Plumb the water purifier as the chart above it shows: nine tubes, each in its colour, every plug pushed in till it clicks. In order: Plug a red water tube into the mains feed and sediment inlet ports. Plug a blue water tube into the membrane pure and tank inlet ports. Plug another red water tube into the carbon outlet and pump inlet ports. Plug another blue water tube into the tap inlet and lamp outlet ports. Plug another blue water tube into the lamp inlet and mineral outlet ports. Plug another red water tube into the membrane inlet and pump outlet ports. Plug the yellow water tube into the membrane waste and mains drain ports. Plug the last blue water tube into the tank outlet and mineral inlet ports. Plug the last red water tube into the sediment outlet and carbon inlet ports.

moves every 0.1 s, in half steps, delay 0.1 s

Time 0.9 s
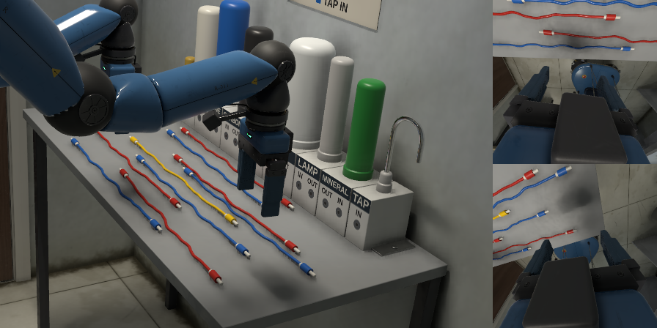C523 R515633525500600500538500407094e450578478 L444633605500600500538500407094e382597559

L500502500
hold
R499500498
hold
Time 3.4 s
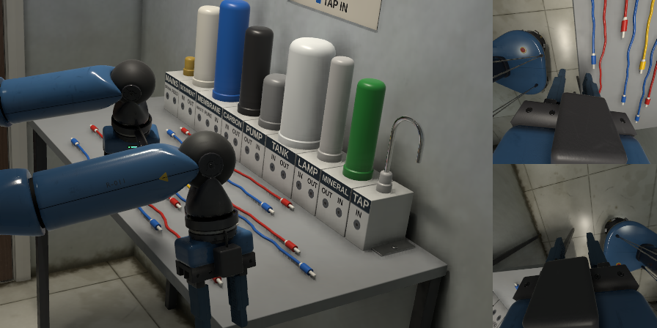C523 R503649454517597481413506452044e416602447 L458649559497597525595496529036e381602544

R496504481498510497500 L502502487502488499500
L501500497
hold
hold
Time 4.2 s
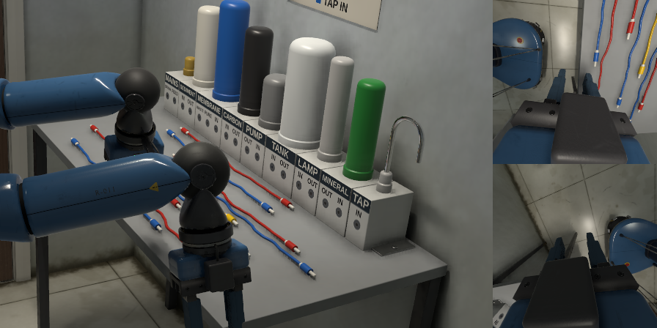C523 R502650450517596479408508461044e414603447 L459650556495596526592494540036e382601543

B515523505
B519530507
R500498504 L500502504 B523536508
B525541509
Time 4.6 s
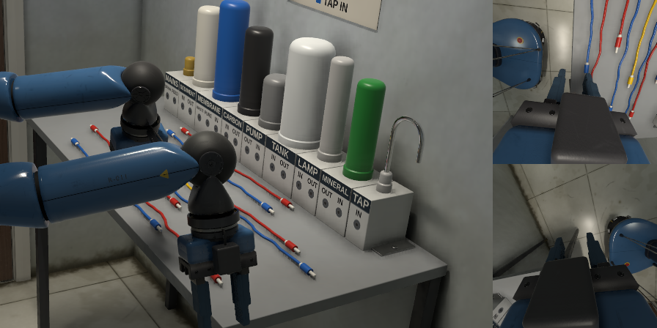C523 R505650463517596479409508459044e417603459 L460650568494596526591494541036e384601555

B528545510
B531549511
B534553512
B535556513
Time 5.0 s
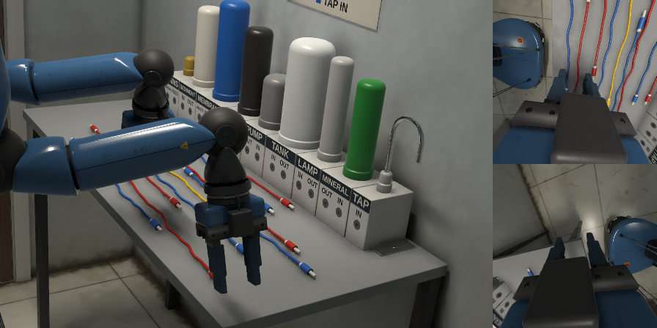C523 R509650490518596480410508457044e422603483 L461650594494596526590494544036e385601578

B536558514
B537559514
B537559513
B536558513
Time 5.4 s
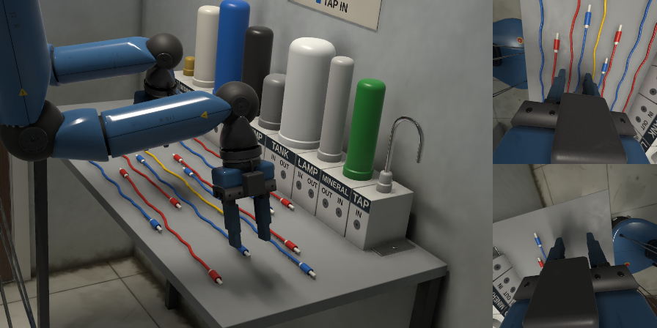C523 R514650526519596480412507453044e427603515 L462650628493596525588494547036e387601609

B535556513
B534554512
B532551511
B530547511
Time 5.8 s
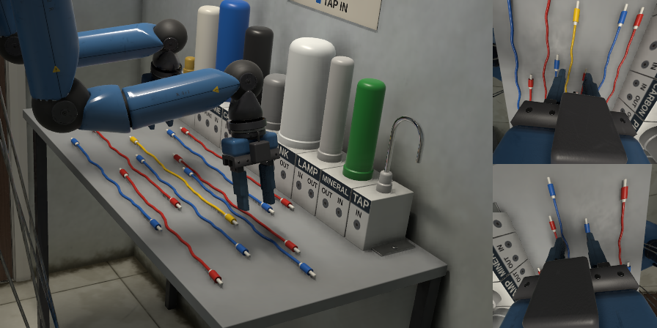C523 R517650561519596481414507449044e430603547 L461650661492596525586494551036e387601639

B527542510
B523537508
B519531507
B516525506
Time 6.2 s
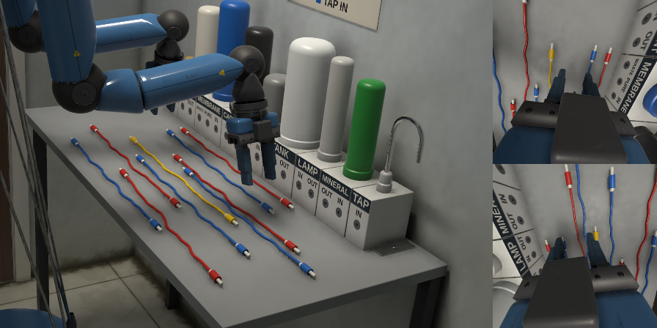C523 R519650588520596481416507447044e432603571 L460650686491597524584495553036e386601662

B512518504
B507511502
hold
hold
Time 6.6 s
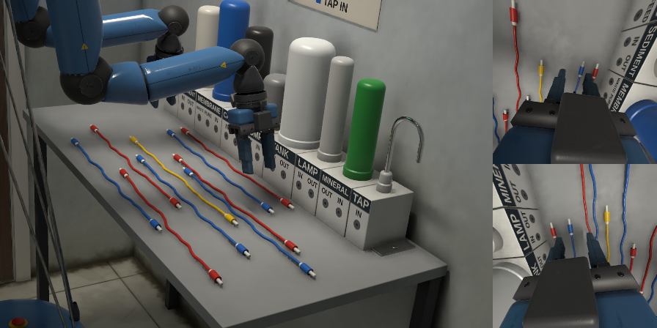C523 R519650600520596482416507446044e433603582 L459650698491597524584495554036e385601672

hold
hold
hold
hold
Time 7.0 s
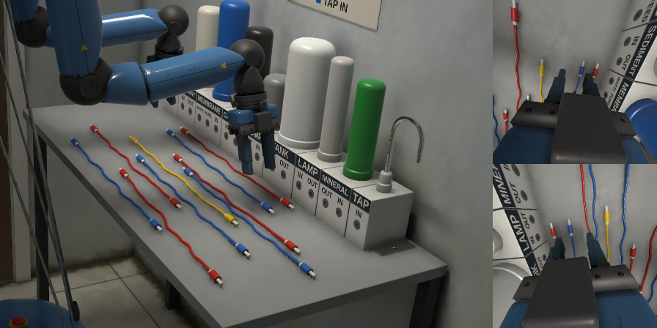C523 R519650599520596482416508446044e433603582 L459650697491596525584494554036e385601672

R511506507 L511508507
R526514513 L526514513
R543524519 L544524521
R553530525500502500500 L556530526
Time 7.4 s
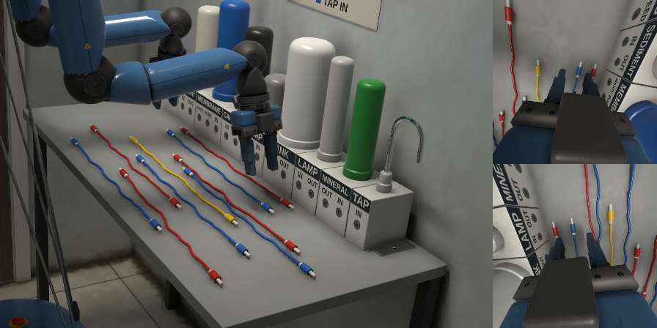C523 R522651601520596482416507446044e436602583 L461652699490596525584494554036e388601673

R547526526 L551528524
R531516519 L535518517
R514506508500500500500 L514508508
hold
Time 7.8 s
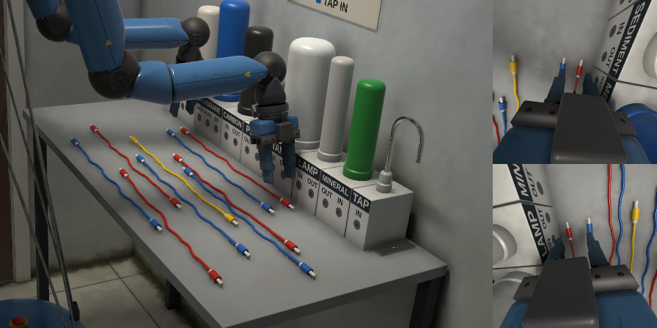C523 R531657606520596481416507447044e445600587 L471658704490596525584495555036e398597675

R497498499 L497498499
hold
R500502500500500500496 L500500500500502500486
R500506500 L503504501501502497500
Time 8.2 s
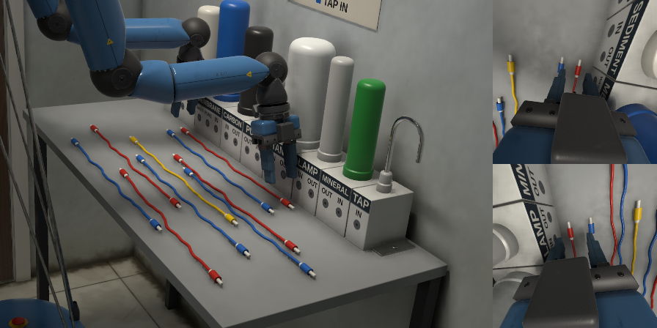C523 R532657606520596481416507447044e446600587 L471658704491596525584494554036e399597675

R500510500 L503510501
R503514501 L505516502502500496500
R503520501 L508520502503502494500
R503526501 L508524502505502493500
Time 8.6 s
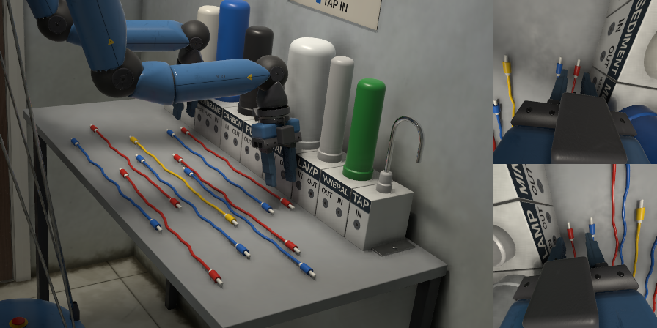C523 R532659607520596481416507447040e446600587 L472660704492596526584492554022e398597675

R503526501 L506528503505502493500
R501528502501500502500 L505530504
R501530502 L504530502502500496500
R499534498 L503526501
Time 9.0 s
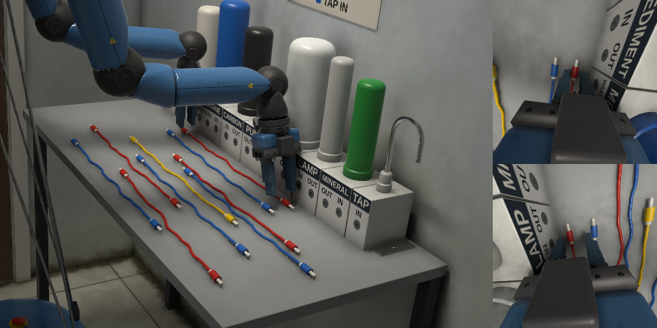C523 R533665607520596482416507447040e447599588 L474666705497596529584487552022e398597675

R498540497498502504460 L504522500500500500478
R496540493 L507516501
R495540491 L507510501
hold
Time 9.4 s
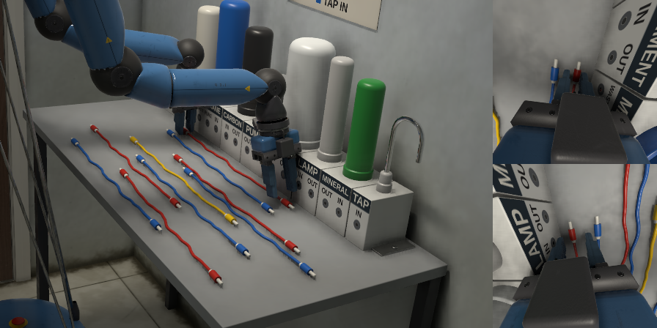C523 R533666608523597487416513447040e447599587 L473670705498596529584485552014e399597675

hold
hold
hold
hold
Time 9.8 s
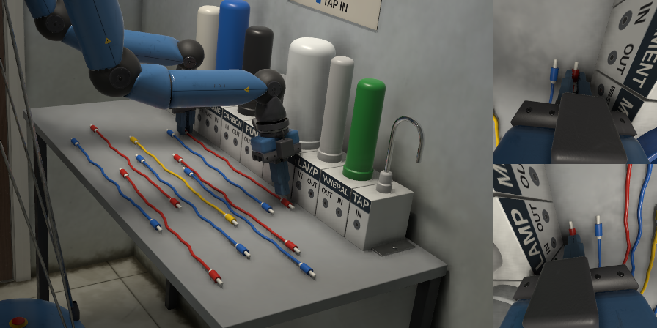C523 R533666608524597488416514447000e447600587 L473670705499596529584485552013e398597675

hold
R493530488
R493520488
R494504490
R495486491488500507524
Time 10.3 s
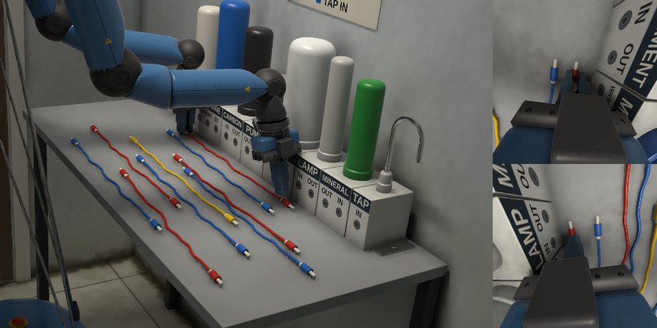C523 R533666608522597487416512447000e447600587 L473670705498596529584486552013e398597675

R497468495
R500456500
R500464500
R502478499
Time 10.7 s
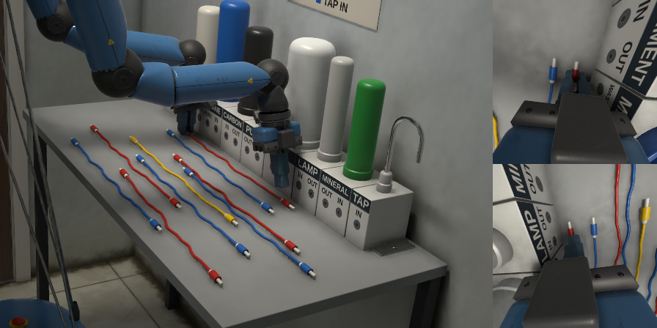C523 R532660607520597483416508447000e447600587 L474670705498596530584486552013e398597675

R502490499
hold
hold
hold
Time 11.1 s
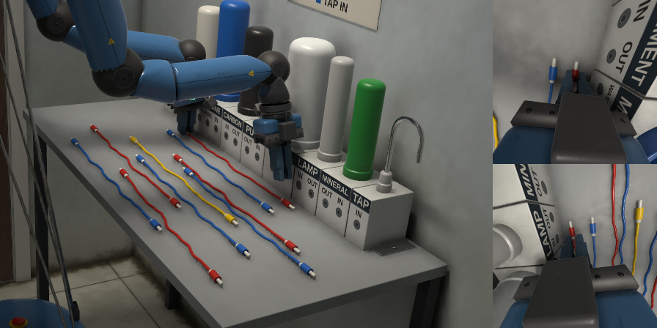C523 R532657607520596482416507447016e447600588 L474670705498596529584486552013e398597675

hold
hold
R500506500500500500518
R500512500
R502520499
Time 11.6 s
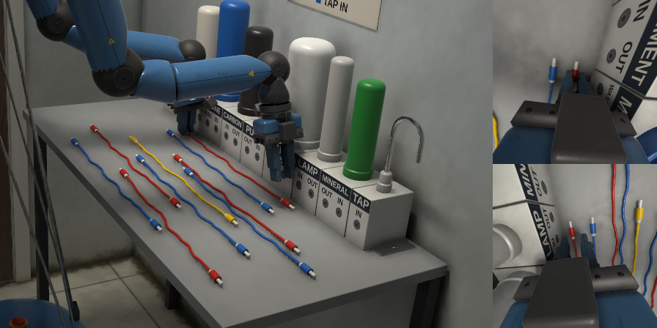C523 R532657607520596482416507447024e447600588 L474670705498596529584486552013e398597675

R502526499
R502528499
R502530499
R502532499
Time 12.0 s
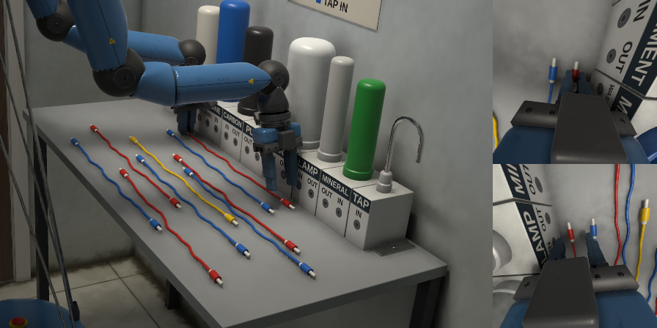C523 R533662606519596482416507447042e447599588 L474670705498596529584485552013e398597675

R502532499
R499536498
R497544495496502505460
R496546493492502507460
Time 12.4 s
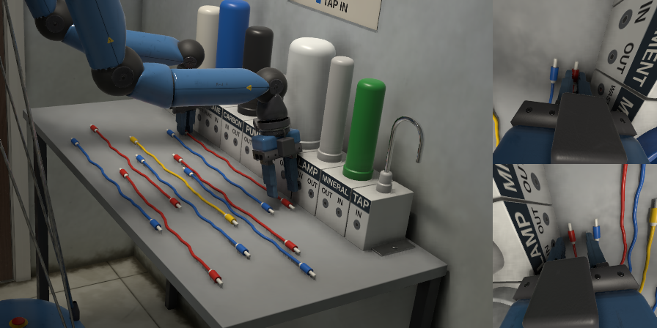C523 R533665607522596485416511447042e448599587 L473670705499596529584485552013e398597675

R494544490489502509460
R492544491
hold
R491542489485502513471
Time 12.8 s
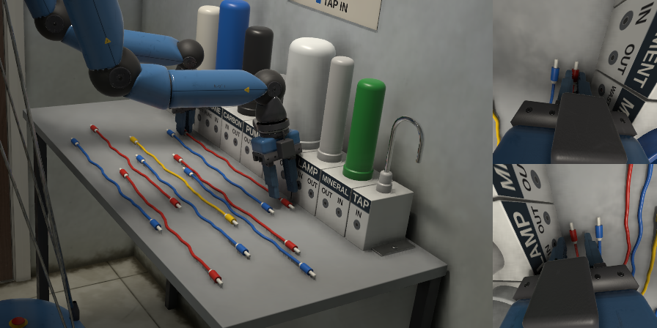C523 R534666608525596488416515447029e447600587 L473670705498596529584486552013e398597675

hold
hold
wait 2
R493536488
R493526488
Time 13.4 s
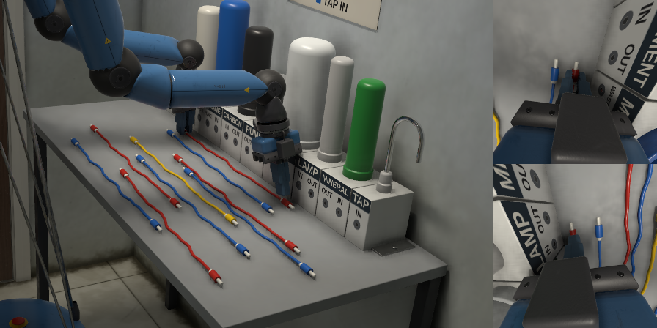C523 R534666608524596489416514447000e447600587 L473670705498596529584485552013e398597675

R493508488
R494490490486502508524
R497472495
R500458500495500503500
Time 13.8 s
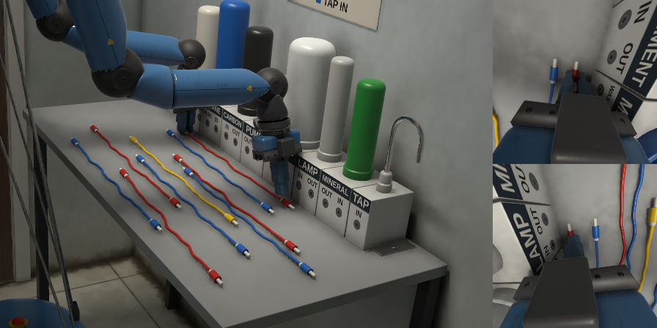C523 R533665606521597484416509447000e447600587 L474670705497596529584486552013e398597675

R499466498
R500478500
hold
R502498499
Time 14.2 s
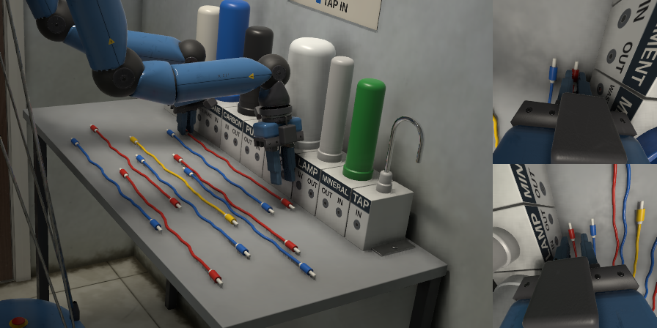C523 R533658606519596482416507447024e447600587 L474670705498596529584486552013e398597675

hold
R500500500
L501504502499500498514
L501504502500500500511
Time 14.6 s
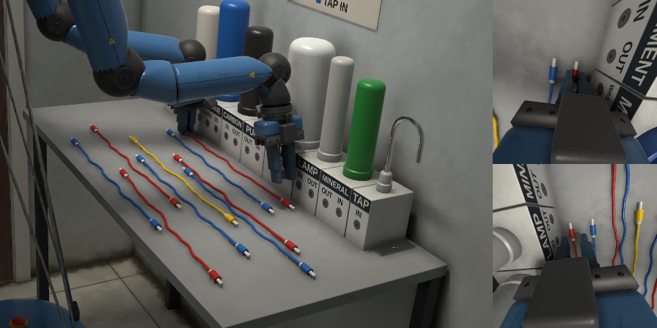C523 R533657606519596482416507447024e447599587 L474670705498596529584486552013e398597675

L500504500500500500500
hold
hold
hold
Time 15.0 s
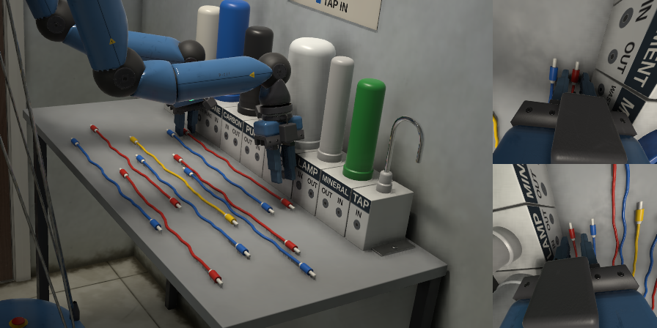C523 R533657606519596482416507447024e447599588 L474671705498596529584486552027e398597675

L501500502
hold
hold
L500498500
L500492500
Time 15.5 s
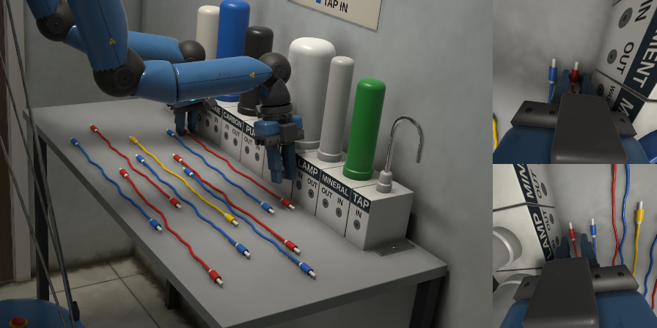C523 R533657606519596482416507447024e447599588 L474671705498596529584486552024e398597675

L500478500
L500464500
L500454500
L500450500
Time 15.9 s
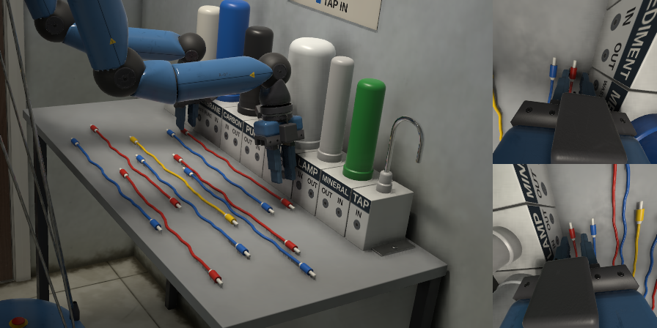C523 R533657606519596482416507447024e447599588 L474665705498596529584485552024e397598675

L500460500
L500474500
L498488501
hold
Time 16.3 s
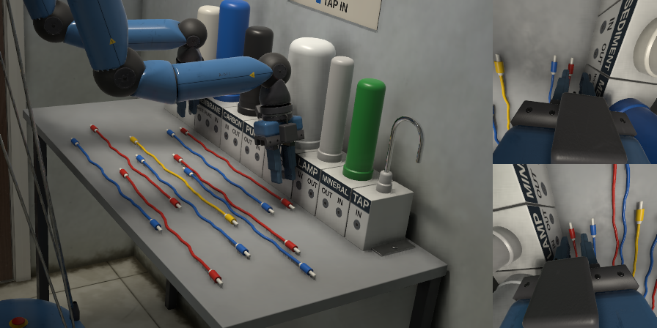C523 R533657606519596482416507447024e447599588 L474657705498596529584485552024e396598674

hold
hold
R497494486 L497494486
R492488470499500503500 L491486468
R488480447498500504500 L486480443499500503500
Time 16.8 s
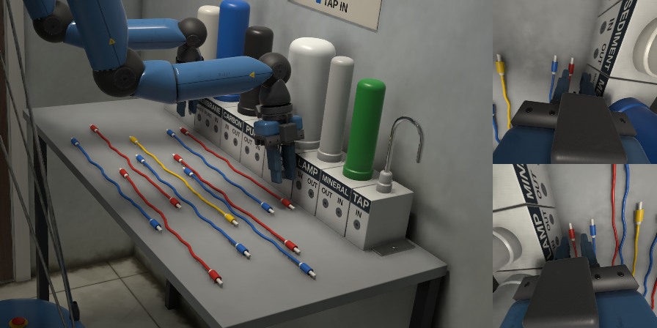C523 R533657605519596482416507447024e447600587 L474657704498596529584486552024e396598674

R488476426496500505500 L487476425498500504500
R500480415494500510500 L496480412497500506500
R512488411492500514500 L506490405494498510500
R517500408490500515500 L511502402494498510500
